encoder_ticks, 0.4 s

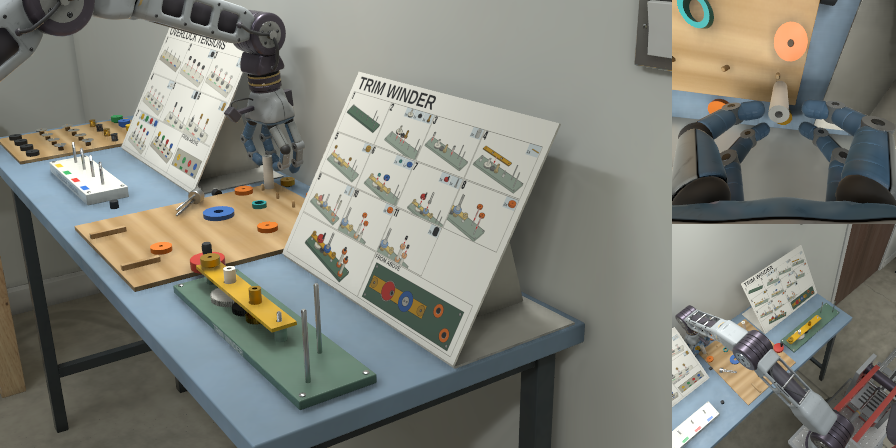R joints 82 52 59 1 64 -92, 417 -738 866, 2 -9 -100, 98 17 0, 36, tips 18 -26 131, 18 26 130, -18 26 147, -18 -26 147. Torso joints 300. Base. Camera -1006 -36 1335, 81 -47 -35, -51 -86 -4
2983,2635,2724,2054,2775,997,36,18,-26,131,18,26,130,-18,26,147,-18,-26,147,300,0,0,2048

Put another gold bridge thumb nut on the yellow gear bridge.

2985,2654,2733,2054,2746,994,36,18,-26,131,18,26,130,-18,25,146,-18,-25,147,300,0,0,2048
